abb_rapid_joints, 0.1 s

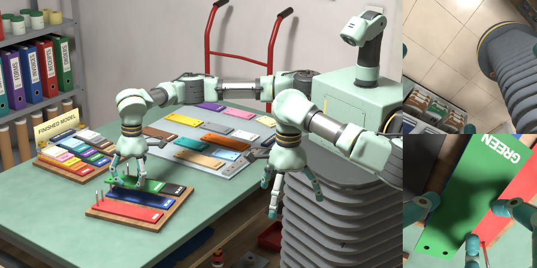R joints 86 43 -75 72 -136 117 134, 604 -336 923, 7 4 -100, 82 57 8, 60, tips 0 -46 147, 28 20 145, -27 20 146. L joints 109 36 -85 111 -113 124 -56, 427 150 1050, 0 0 -100, 0 -100 0, 142, tips 0 82 147, 71 -41 147, -71 -41 147. Torso joints 306. Base. Camera 1285 1147 1840, -48 -77 -43, -85 53 -1
T_ROB_R: MoveAbsJ [85.7,43.4,-75.5,72.0,-135.6,117.0,133.5], vmax, fine, tool0;
T_ROB_R: g_MoveTo 59.6;
T_ROB_R: Set_thumb [0.0,-45.7,146.8];
T_ROB_R: Set_index [27.7,19.9,145.5];
T_ROB_R: Set_middle [-27.2,19.8,145.8];
T_ROB_L: MoveAbsJ [108.7,36.5,-84.7,111.5,-112.9,123.5,-55.6], vmax, fine, tool0;
T_ROB_L: g_MoveTo 142.1;
T_ROB_L: Set_thumb [0.0,82.0,146.6];
T_ROB_L: Set_index [71.1,-41.0,146.5];
T_ROB_L: Set_middle [-71.1,-41.0,146.5];
Set_torso [306.2];
Set_base [0.0,0.0,0.0];

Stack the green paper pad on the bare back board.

T_ROB_R: MoveAbsJ [85.4,43.3,-75.4,71.9,-135.6,116.7,133.6], vmax, fine, tool0;
T_ROB_R: g_MoveTo 44.5;
T_ROB_R: Set_thumb [0.0,-38.6,145.8];
T_ROB_R: Set_index [27.6,15.8,144.9];
T_ROB_R: Set_middle [-27.1,15.7,144.7];
